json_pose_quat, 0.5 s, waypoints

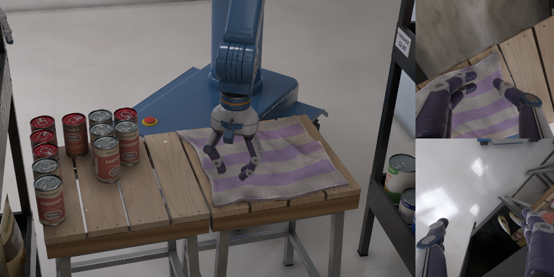R 659 -225 682, 0 0 -100, 0 100 0, 126, tips 0 -75 146, 12 74 147, -12 74 147. L 628 450 551, 2 2 -100, 34 -94 -1, 28, tips 0 23 146, 12 -22 147, -12 -22 147. Camera 1599 1037 1358, -70 -47 -54, -56 83 1
{"right": {"position": [0.659, -0.225, 0.682], "rotation": [0.002, 0.000, -1.000, 0.000], "gripper": 0.126, "thumb": [0.000, -0.075, 0.146], "index": [0.012, 0.074, 0.147], "middle": [-0.012, 0.074, 0.147]}, "left": {"position": [0.628, 0.450, 0.551], "rotation": [0.006, -0.985, -0.170, -0.013], "gripper": 0.028, "thumb": [0.000, 0.023, 0.146], "index": [0.012, -0.022, 0.147], "middle": [-0.012, -0.022, 0.147]}}

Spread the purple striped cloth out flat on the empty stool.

{"right": {"rotation": [0.001, 0.000, -1.000, 0.000]}, "left": {"position": [0.608, 0.451, 0.587], "rotation": [-0.001, -0.986, -0.169, 0.003], "gripper": 0.031, "thumb": [0.000, 0.025, 0.146], "index": [0.012, -0.024, 0.147], "middle": [-0.012, -0.023, 0.147]}}
